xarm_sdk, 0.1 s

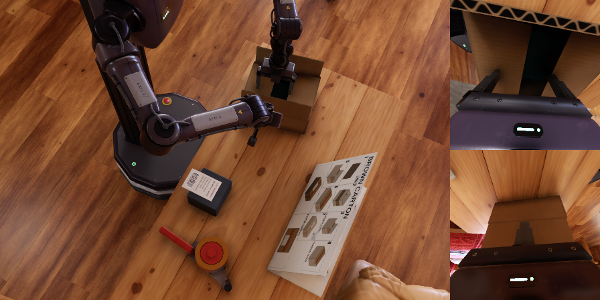R 505 -80 165, 4 49 -87, -100 -3 -7, 0. L 476 71 112, 2 -15 -99, 98 17 0, 106. Base. Camera 665 -877 1624, -16 39 -91, 93 38 0
right.set_servo_cartesian([504.5, -80.2, 164.8, -175.7, 29.3, -86.0])
right.set_gripper_position(0)
left.set_servo_cartesian([476.5, 71.2, 111.7, -179.8, 8.7, 100.0])
left.set_gripper_position(819)
base.move(0.0, 0.0, 0.0)

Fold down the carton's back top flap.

right.set_servo_cartesian([507.8, -79.7, 177.0, -174.1, 28.7, -81.7])
left.set_servo_cartesian([474.6, 72.7, 108.4, -179.8, 8.4, 100.0])
base.move(-0.1, 0.1, 0.0)
